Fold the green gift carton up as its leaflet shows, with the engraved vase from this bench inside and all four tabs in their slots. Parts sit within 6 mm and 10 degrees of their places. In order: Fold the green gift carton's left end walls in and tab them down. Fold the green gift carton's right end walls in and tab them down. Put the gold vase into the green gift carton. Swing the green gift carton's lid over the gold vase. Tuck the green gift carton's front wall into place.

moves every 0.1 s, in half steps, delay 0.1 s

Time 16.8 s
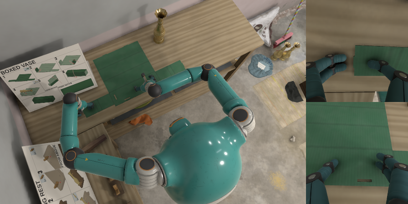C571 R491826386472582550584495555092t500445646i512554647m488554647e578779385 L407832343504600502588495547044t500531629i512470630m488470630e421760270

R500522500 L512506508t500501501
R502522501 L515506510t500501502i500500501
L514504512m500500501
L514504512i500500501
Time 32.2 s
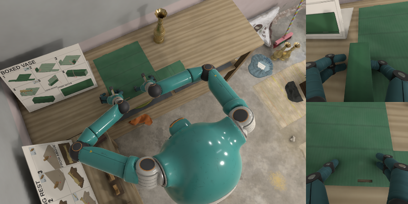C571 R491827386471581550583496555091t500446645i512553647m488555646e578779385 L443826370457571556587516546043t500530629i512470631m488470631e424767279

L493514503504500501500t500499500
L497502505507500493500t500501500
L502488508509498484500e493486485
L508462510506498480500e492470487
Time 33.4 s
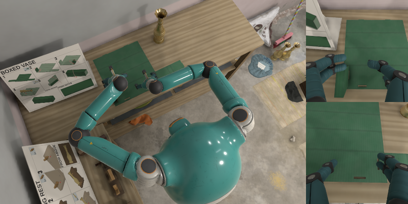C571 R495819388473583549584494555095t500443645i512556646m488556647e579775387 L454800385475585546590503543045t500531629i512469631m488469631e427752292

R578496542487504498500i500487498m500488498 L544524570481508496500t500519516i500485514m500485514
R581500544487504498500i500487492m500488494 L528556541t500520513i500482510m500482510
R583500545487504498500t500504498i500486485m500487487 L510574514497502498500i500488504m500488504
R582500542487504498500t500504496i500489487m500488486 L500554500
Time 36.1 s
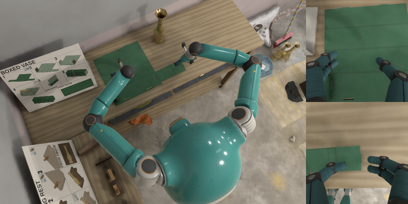C571 R551823419487598513588505547044t500469630i512530631m488530631e632764389 L462816397480591537592505539091t500555645i512446647m488446647e439759309

R498544503479498488500 L498540499
R497534501486498493500 L498538499
R498526499492500494500 L498540499
R500522500495500497500 L498538499
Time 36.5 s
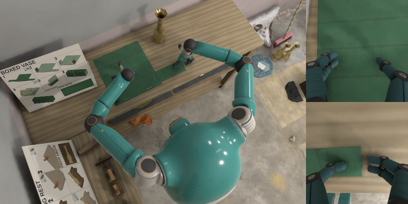C571 R550831420494600499588505548044t500469630i512530631m488530631e623768391 L461825397480591537592504539091t500555645i512446647m488446647e439763309

R500514500 L501524498
L499520497
Rt500499501 L499520497
Lt500502501
hold
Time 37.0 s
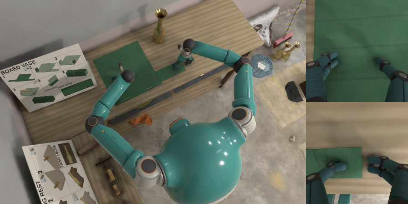C571 R550832420495600498588505548044t500469628i512530630m488530630e622769391 L461827397480590538592504539091t500554645i512446647m488445646e439765308

R495510497t500499502m500501502 L499522497m500501501
R490510493i500501502 L499524497
R484510491 L499526497
R481508489m500500502 L499526497496498502500t500503500
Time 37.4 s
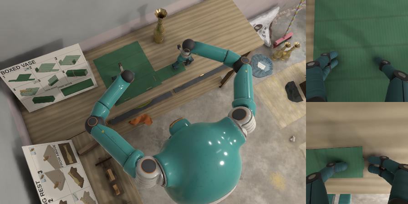C571 R549832419496600498588505548044t500470629i512531630m488531630e621769391 L461827397481590539592503538091t500554646i512446647m488445646e439765308

R480508491t500497502 Lm500502501
R483506493t500497502 Lt500504500
R486500495i500499501
R489490495t500497502m500497501 Lm500502501
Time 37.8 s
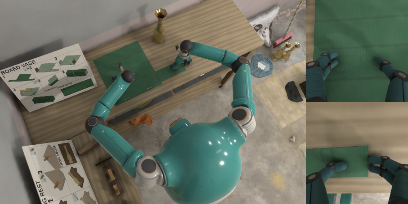C571 R547832417496600498588504548047t500469630i512533631m488533631e619770391 L461827397480590539592504539091t500554645i512446647m488445646e439765308

R486480495502500497500t500498501i500496500m500496500 Lt500504500
R483470496504500491500t500502499i500496499 Lt500505500m500503501
R477462491507500486500t500504498i500494498m500494498
R471462490510500482500t500505498m500493498
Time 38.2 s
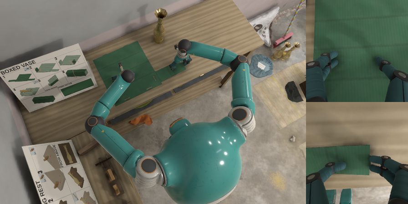C571 R546827417502600500588499547050t500468630i512535633m488535633e617768392 L461827397480590539592504539091t500554645i512446647m488445646e439765308

R463466484512498479500i500492498 Lm500503501
R458472480513498475500t500498500i500494498m500494498 Lt500505500
R453478480514498473500i500493497m500492497e420474503 Lt500506500
R455482481513498477500i500491497m500491497e425466499
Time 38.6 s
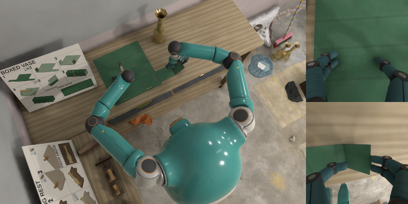C571 R541819414520598510586478546050t500470629i512537632m488538632e605763394 L461827397480590539592504539091t500554645i512446647m488445647e439765308

R476480493i500489497m500489497e464462502
R501482506499500504500i500489497m500489497e509464504
R525494517493500517500m500492498e554482506 L501526498
R534504521489498529500i500497500m500496500e582498501
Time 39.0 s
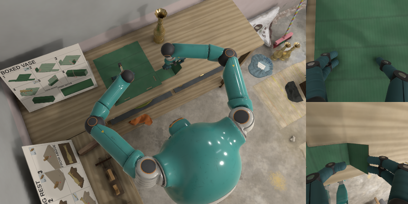C571 R538815413524596514584472546042t500468629i512527629m488528629e598755394 L461827397480590538592504539092t500556645i512446647m488447647e439765308

R537522521487498533500i500503502m500502502
R534528521489500534500i500504502m500505502 Lm500501501
R532540520486500534500i500504501
R531542519486500531500
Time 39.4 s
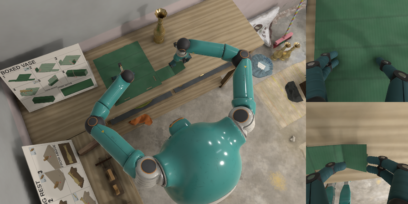C571 R546820417500600505588498548043t500468629i512529630m488529630e616757394 L461827397480590538592504539092t500556645i512446647m488447647e439765308

R520528514492500519500
Lm500501501
Lt500505500
hold
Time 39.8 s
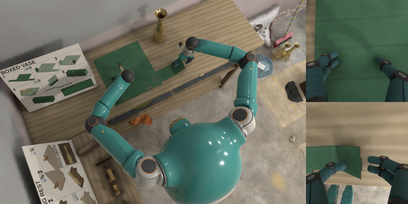C571 R549824418488599499587511548045t500468629i512530630m488530631e625760392 L461827397480590538592504539092t500555646i512446647m488446647e439765308

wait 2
Lm500501500
R497504505 Lm500501500
Lm500501500
R499502504 Lm500500501
